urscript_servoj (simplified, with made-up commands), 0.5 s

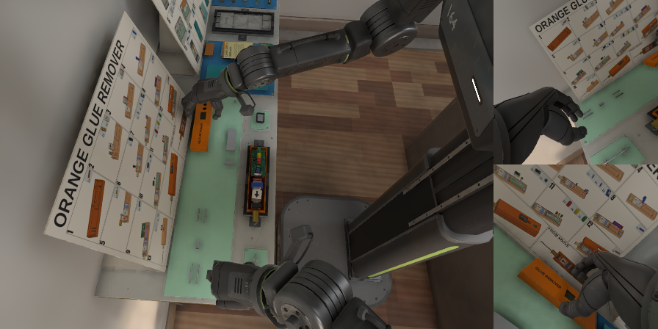R joints -1 15 -23 97 -9 -48 32, 491 -155 46, 17 0 -98, 98 0 17, 49, tips 12 9 104, 20 70 106, 5 70 105, -8 34 55, -18 33 50. L joints -11 54 -24 127 19 -53 55, 382 220 127, 0 -21 -98, -100 0 0, 15, tips 13 -26 104, 20 -53 105, 6 -53 106, -8 -34 55, -18 -33 50. Torso joints 921. Base. Camera 369 298 687, 1 -45 -89, -100 -6 2
right: servoj([-0.0097, 0.2647, -0.3953, 1.6957, -0.1592, -0.8443, 0.5606])
right: rq_move(100)
right: set_thumb([0.012, 0.009, 0.104])
right: set_index([0.020, 0.070, 0.106])
right: set_middle([0.005, 0.070, 0.105])
right: set_ring([-0.008, 0.034, 0.055])
right: set_little([-0.018, 0.033, 0.050])
left: servoj([-0.1960, 0.9462, -0.4264, 2.2176, 0.3266, -0.9269, 0.9570])
left: rq_move(208)
left: set_thumb([0.013, -0.026, 0.104])
left: set_index([0.020, -0.053, 0.105])
left: set_middle([0.006, -0.053, 0.106])
left: set_ring([-0.008, -0.034, 0.055])
left: set_little([-0.018, -0.033, 0.050])
set_torso([0.921])
set_base([0.000, 0.000, 0.0000])

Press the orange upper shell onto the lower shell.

right: servoj([-0.0120, 0.2576, -0.3940, 1.6547, -0.1791, -0.7994, 0.5707])
right: rq_move(101)
left: servoj([-0.1954, 0.9448, -0.4270, 2.2199, 0.3256, -0.9301, 0.9575])
left: set_thumb([0.012, -0.026, 0.104])
left: set_index([0.020, -0.054, 0.106])
left: set_middle([0.006, -0.054, 0.105])
left: set_little([-0.017, -0.033, 0.050])
set_base([0.000, 0.000, 0.0001])
